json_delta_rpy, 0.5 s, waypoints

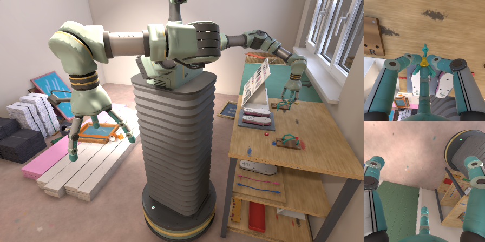R 165 -590 390, 0 0 -100, 0 100 0, 142, tips 0 -82 147, 71 41 147, -71 41 147. L 532 490 125, 0 0 -100, 79 -61 -1, 13, tips 0 14 146, 12 -7 146, -13 -8 146. Base. Camera 591 -855 709, -46 72 -52, 85 53 -3

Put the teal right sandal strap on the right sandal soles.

{"right": {"position": {"x": -0.5, "y": 0.9, "z": 0.5}, "rotation": {"roll": -0.1, "pitch": -0.1, "yaw": 0.0}}, "left": {"position": {"x": -0.4, "y": 0.8, "z": -0.1}, "rotation": {"roll": -0.1, "pitch": 0.0, "yaw": 0.0}, "grip": 0.00, "thumb": {"thumb_x": 0.0, "thumb_y": -14.2, "thumb_z": -7.7}, "index": {"index_x": -17.7, "index_y": 12.4, "index_z": -12.0}, "middle": {"middle_x": 17.0, "middle_y": 10.1, "middle_z": -10.6}}, "base": {"forward": 27.8, "left": -37.6, "turn_left": 2.7}}
